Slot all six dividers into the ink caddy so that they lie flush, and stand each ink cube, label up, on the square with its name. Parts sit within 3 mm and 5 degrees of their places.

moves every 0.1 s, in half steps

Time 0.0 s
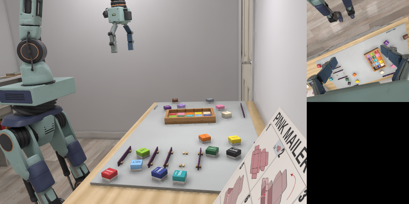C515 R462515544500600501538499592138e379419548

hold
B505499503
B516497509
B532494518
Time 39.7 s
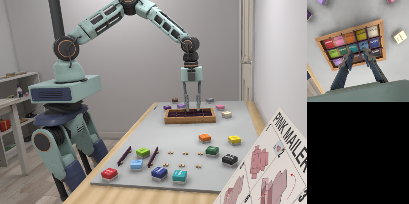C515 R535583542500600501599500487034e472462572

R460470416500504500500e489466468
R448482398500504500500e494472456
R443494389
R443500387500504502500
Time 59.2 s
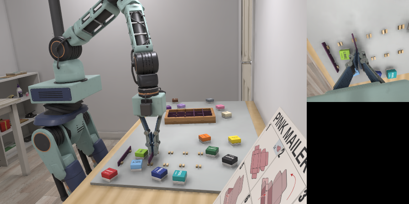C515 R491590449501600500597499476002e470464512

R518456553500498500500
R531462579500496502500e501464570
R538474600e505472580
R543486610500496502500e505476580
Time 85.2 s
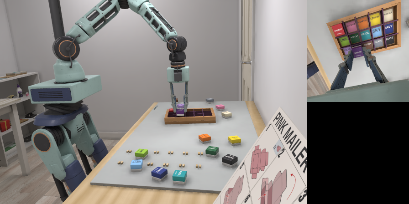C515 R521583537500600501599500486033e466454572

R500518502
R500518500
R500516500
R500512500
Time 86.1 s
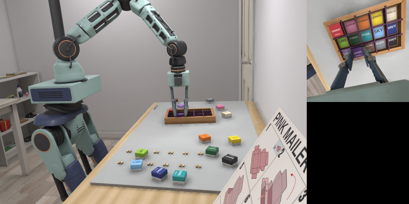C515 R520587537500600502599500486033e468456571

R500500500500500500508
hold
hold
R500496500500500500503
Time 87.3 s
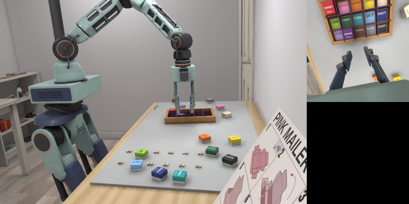C515 R525579518500600502600500499044e471455560

R527500389498480500500
R527502389498478500500
R525502391500478498500
R525508393500480498500
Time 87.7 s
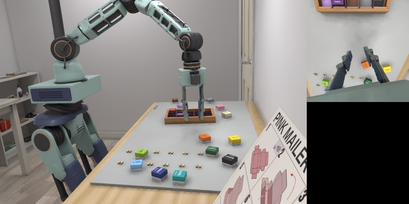C515 R531579494500600501599500516044e477463544

R524514401498482498500
R519520421498484498500
R512524448498490498500
R507520472498494500500
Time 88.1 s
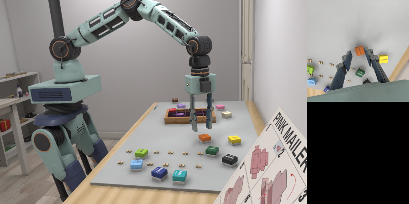C515 R535583476500600501596500527044e480472530

R504510492
hold
hold
R504506500500500498500
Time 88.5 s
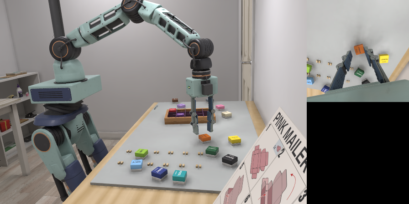C515 R536585475500600500596500528044e481473529

R508512502
R508516502500500498500
R504518500
R500516500
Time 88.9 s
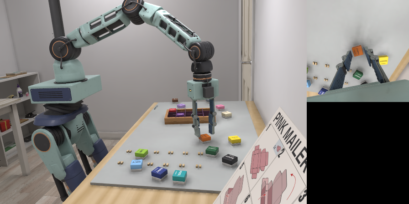C515 R537588476501600500596499528044e481475528

R500512500
R500508500
R500506500500500500482
hold
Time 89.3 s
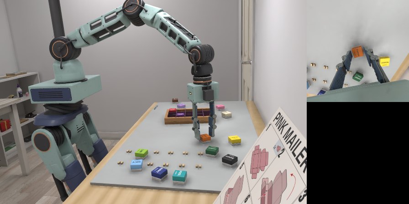C515 R537590476501600500596499528042e482477528

hold
hold
hold
R500500500500500500492
R500498500
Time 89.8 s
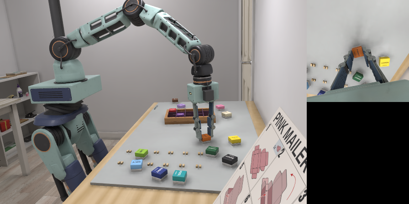C515 R537590476501600500596499528033e482477528

R500484500
R500470506500498500500
R499456528500488500500e491466532
R498450556498478500500
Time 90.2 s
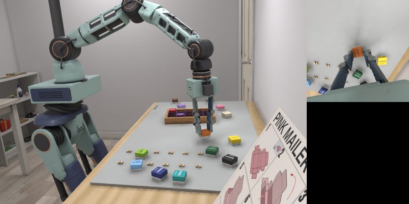C515 R537584478501600500595498532033e480472531

R498454590498464500500
R495466612500454502500
R495484620500450502500
R495494626500448502500
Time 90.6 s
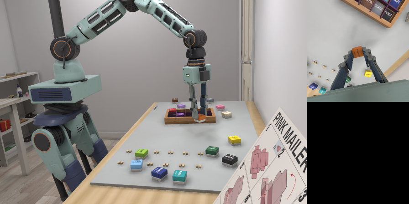C515 R536577497502600500583499556033e475460545

R494500630500448502500
R497500626500450502500
R497500626500448502500e480482555
R495500624502448502500e480486553
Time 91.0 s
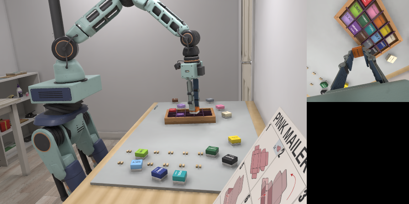C515 R535577529501600499550500586033e470454557

R495502622502452502500
R495504610500456500500
R496508584500466500500
R498510558502476500500
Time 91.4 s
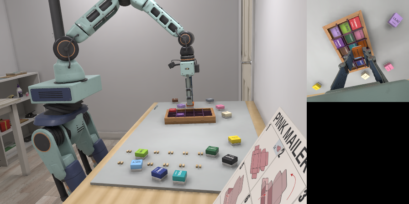C515 R533578552501600499520501598033e467452567

R501508530
hold
R500500500
R500500500500500500500
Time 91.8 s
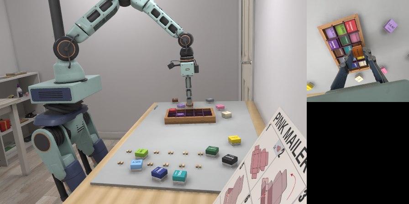C515 R533579556501600500514499599033e467453568

R500502500
R498510498502498502500
R496516498
R498520498
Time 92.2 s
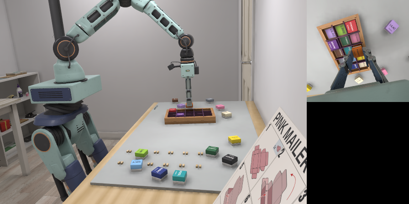C515 R533581556500600501514499599033e468454567

R498520502
R500518502
R500518500
R500518500
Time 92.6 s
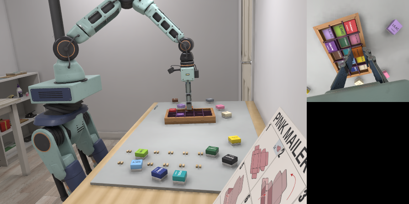C515 R533585556500600501514499599033e470456567

R500514500
hold
R500502500
hold
hold
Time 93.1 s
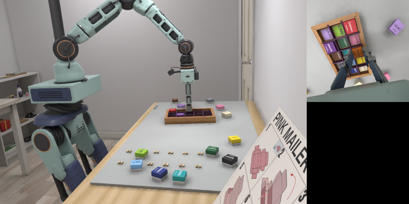C515 R533587556500600501514499599033e470457567

R500502500500500502510
R500502500500500502508
hold
hold
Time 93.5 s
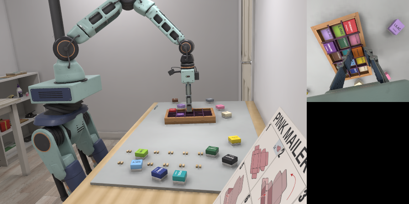C515 R533587556499600501514499599041e470457567

R500496500500500500503
R500488500
R508480496500496498500
R520472491500492498500
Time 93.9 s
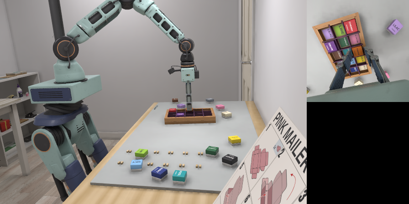C515 R533585556499600501513499599044e470456566

R543474482500486498500
R569480473500478498500
R590488466500472496500
R606496458500466494500
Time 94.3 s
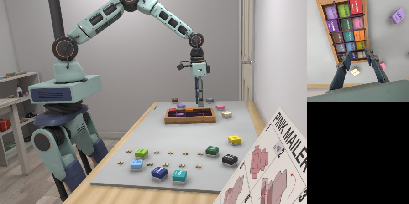C515 R548580550502600501497499600044e475461561

R608504457500464494500
R606514458500466494500
R585522468500472494500
R559526479500480494500
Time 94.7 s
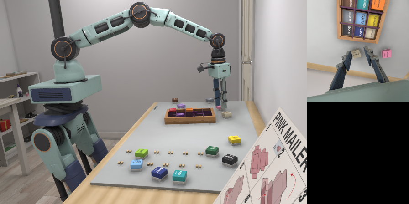C515 R569582542504600502472499596044e485481550

R535520487500490494500
R514510497
R504502500
R500500500500500500500
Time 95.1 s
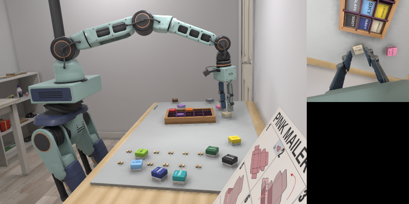C515 R574585540506600503467500595044e487488547

hold
hold
hold
R500510504
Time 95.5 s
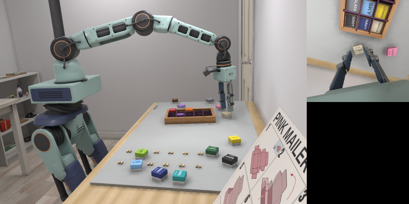C515 R574585540506600503467499594044e487488547

R502522504500500498500
R502522504
R500516502
R500512502
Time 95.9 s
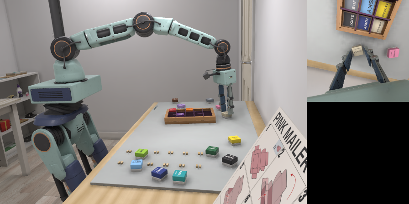C515 R574589541507600503467500594044e487490548

R500508500500500500482
hold
hold
hold
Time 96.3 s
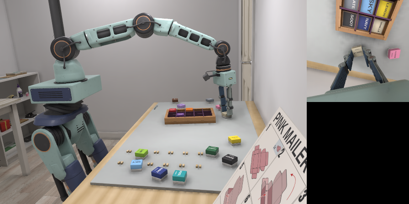C515 R574590541507600503467500594033e487490548

R500500500
R500500500500500500492
R500498500
R498484500500498500500
R494466502500492500500
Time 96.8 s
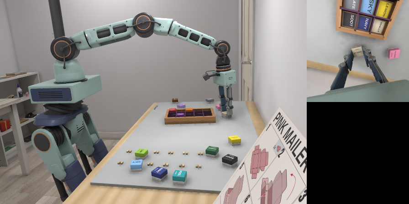C515 R574589541507600503467500594033e487489548

R482450511498472502500e487452513
R467444523498448502500e479432517
R453456532498426502500e474424511
R443474534500412502500e472430503
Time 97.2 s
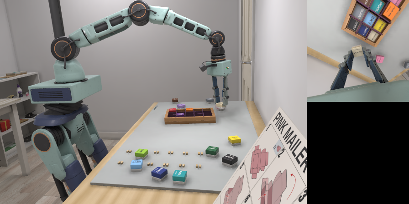C515 R567578545506600504435501576033e483475550

R442492536500410502500
R447502534500416502500
R457508526502434502500
R469512519502452500500
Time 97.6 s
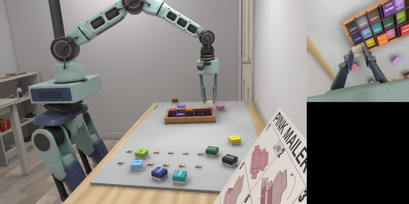C515 R555578552502600506403501524033e478465549

R486508509502474500500
R496502504
hold
hold
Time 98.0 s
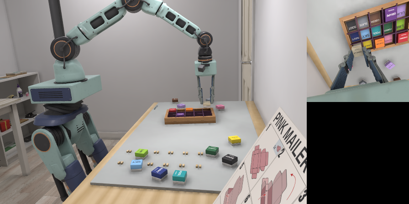C515 R553579553501600507401500513033e478464548

R500508500
R500516502500500502500
R500520502
R500518500
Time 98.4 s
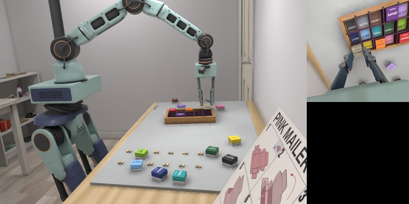C515 R553582554500600507401499513033e479466548

R498520500
R498520500
R500516500
R500512500
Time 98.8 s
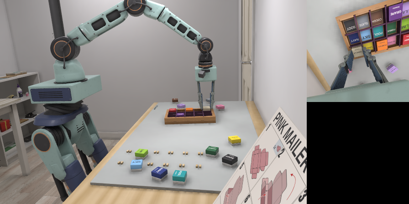C515 R553586554500600507401499513033e480468548

R500508500
hold
hold
R500502500500500502510
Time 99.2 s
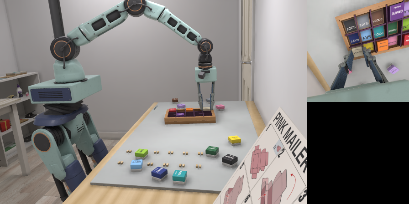C515 R553586554501600507401500513033e480468548

R500502500500500502508
hold
hold
R502496500500500500503
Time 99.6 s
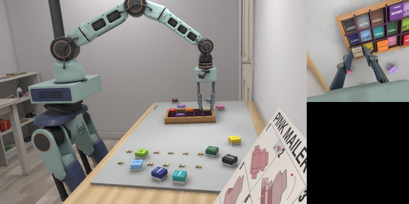C515 R553586554500600507401499513041e480469548

R500488500
R504478508500504498500
R505472522500512498500
R512474547500524498500
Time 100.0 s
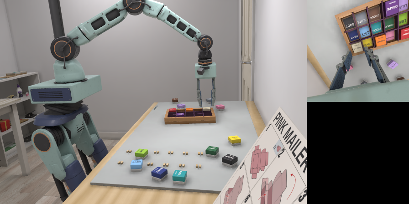C515 R554582557502600507402500520044e479466550

R521478573500538498500
R528486597500550496500
R531496613502558494500
R535500620504562494500
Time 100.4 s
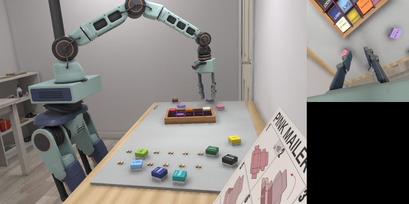C515 R560579579507600506417502556044e478468563

R535502618506562494500
R535504620506562494500
R531512613506558494500
R524520591506548494500
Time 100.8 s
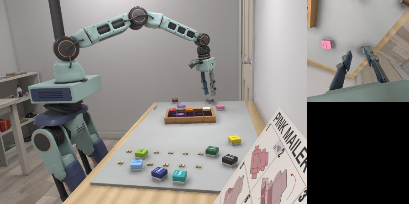C515 R567580601512599506445502584044e478480578

R517524563506534496500
R511520534504520496500
R505510512
hold
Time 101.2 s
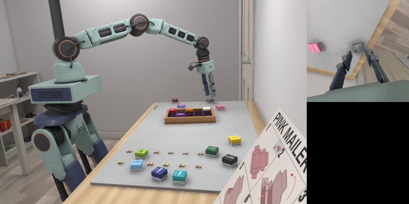C515 R569584611515599506461501592044e479488583

hold
R500500500502500500500
R498506500
R496518500502500500500
